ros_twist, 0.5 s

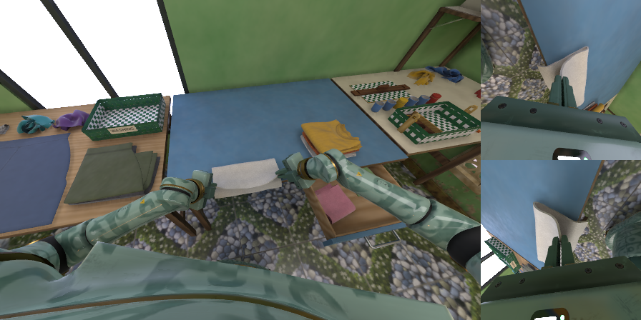R 469 -92 839, 30 48 -83, -57 -61 -55, 4. L 379 149 840, 54 -18 -82, 82 -12 57, 2. Base. Head 9 54. Camera 135 11 1371, 58 9 -81, 15 -99 0

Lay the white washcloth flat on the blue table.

right_twist: {linear: {x: -0.042, y: -0.019, z: -0.057}, angular: {x: -0.03, y: -0.16, z: 0.15}}
right_gripper: {position: 0.007}
left_twist: {linear: {x: -0.047, y: -0.015, z: -0.060}, angular: {x: 0.14, y: -0.10, z: -0.16}}
left_gripper: {position: 0.000}
cmd_vel: {linear: {x: 0.000, y: 0.000}, angular: {z: 0.000}}
head: {pan: 0.00, tilt: 0.00}
